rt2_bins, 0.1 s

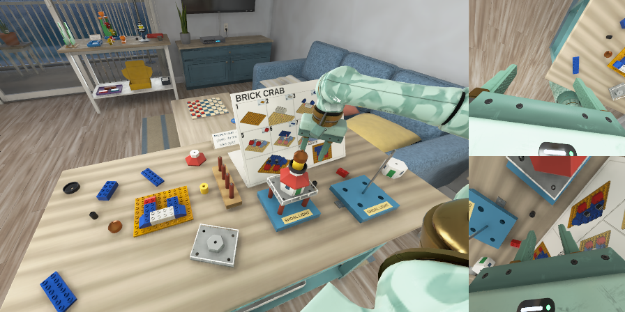R 407 -480 900, 1 0 -100, 80 60 1, 44. L 533 382 1063, 0 0 -100, 0 -100 0, 110. Base. Camera 179 -47 1280, 62 -41 -67, -56 -83 0

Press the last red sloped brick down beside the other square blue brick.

0 121 111 124 128 128 111 152 128 128 128 128 128 128 0 128 128 128
